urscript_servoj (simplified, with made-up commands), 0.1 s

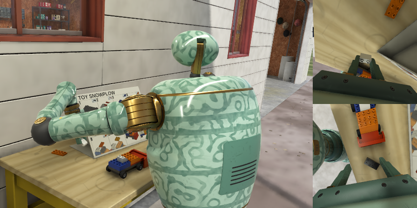R joints 108 28 -98 129 114 -84 18, 358 -36 109, -6 20 -98, 96 28 0, 84. L joints 75 48 -53 95 145 -139 -43, 496 259 108, -26 -21 -94, 63 -77 0, 31. Torso joints 215. Base. Camera -621 733 590, 77 -59 -25, -59 -80 8
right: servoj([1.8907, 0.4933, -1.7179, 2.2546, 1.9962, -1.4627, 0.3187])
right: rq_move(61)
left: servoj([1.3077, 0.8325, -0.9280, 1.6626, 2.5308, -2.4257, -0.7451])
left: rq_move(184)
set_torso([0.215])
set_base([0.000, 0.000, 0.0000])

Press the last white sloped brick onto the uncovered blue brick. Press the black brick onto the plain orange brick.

left: servoj([1.4329, 0.8500, -1.1166, 1.7616, 2.6109, -2.4235, -0.9579])
left: rq_move(213)
set_base([0.000, 0.000, -0.0004])
